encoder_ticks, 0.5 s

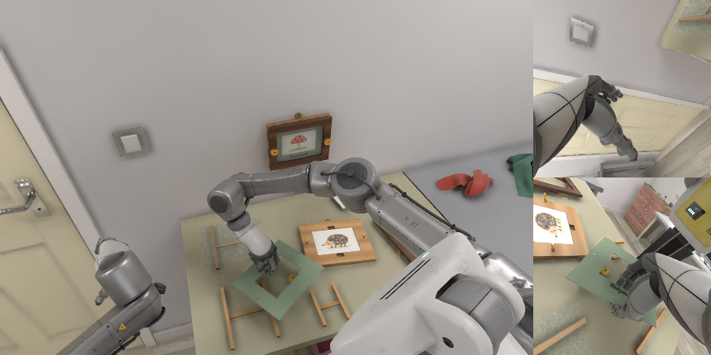R joints 96 8 -101 50 -55 102 22, 543 85 71, 4 2 -100, -84 -54 -4, 38, tips 14 23 134, 26 77 136, 7 78 135, -11 46 61. L joints 16 83 -20 141 27 -87 42, 531 467 197, 17 56 -81, -98 10 -14, 104, tips 9 10 133, 25 -112 135, 7 -113 135, -11 -113 131. Torso joints 655. Base. Camera -47 205 898, 74 -18 -65, -27 -96 -4
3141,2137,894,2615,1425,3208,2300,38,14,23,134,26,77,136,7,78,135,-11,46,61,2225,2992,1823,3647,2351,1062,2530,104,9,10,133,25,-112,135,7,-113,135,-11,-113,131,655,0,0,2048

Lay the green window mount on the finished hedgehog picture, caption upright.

3206,2164,854,2779,1273,3184,2023,23,14,31,133,25,74,135,7,74,134,-11,46,61,2224,2991,1822,3647,2349,1063,2530,104,9,10,133,25,-112,135,7,-113,135,-11,-113,131,656,0,0,2048
